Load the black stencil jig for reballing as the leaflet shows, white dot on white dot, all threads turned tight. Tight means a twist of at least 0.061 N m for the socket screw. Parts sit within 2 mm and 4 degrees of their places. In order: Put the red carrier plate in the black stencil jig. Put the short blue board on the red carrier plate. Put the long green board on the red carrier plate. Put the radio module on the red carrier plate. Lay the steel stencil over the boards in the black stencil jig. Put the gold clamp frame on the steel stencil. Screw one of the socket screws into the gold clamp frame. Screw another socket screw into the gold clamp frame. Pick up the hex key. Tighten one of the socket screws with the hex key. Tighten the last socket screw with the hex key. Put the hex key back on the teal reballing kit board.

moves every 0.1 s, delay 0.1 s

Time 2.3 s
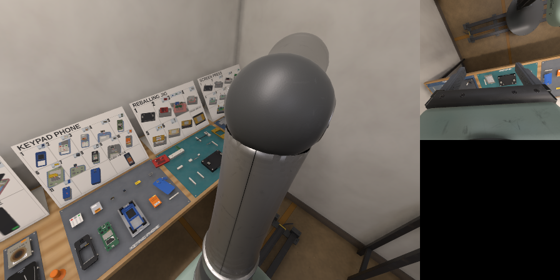C542 R562597368506600499418504443110e516524290

hold
B500504500
B500513500
B500526500
B500539500
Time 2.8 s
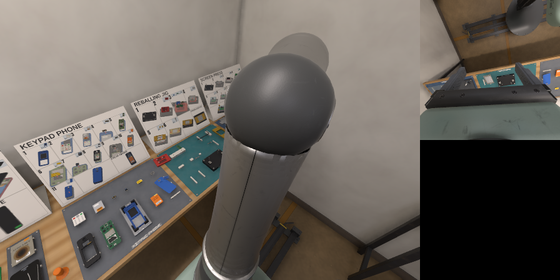C542 R561598368506600499418504443110e515524289

B500549500
B500556500
B500560500
B500561500
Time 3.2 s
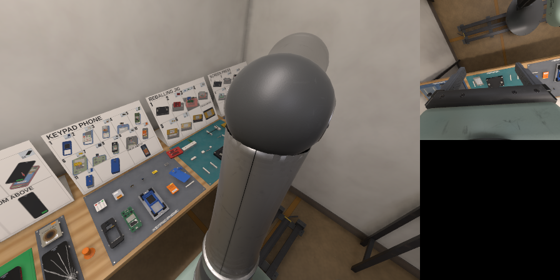C542 R561597368506600499418504443110e516524290

B500559500
B500553500
B500545500
B500535500
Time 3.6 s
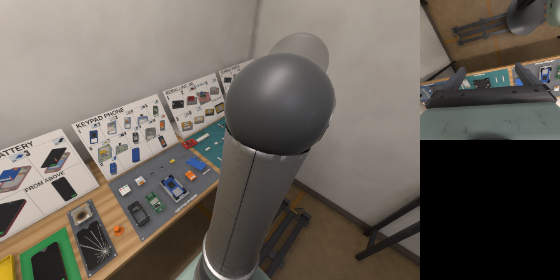C542 R562597368506600499418505443110e516524290

B500523500
B500510500
hold
hold
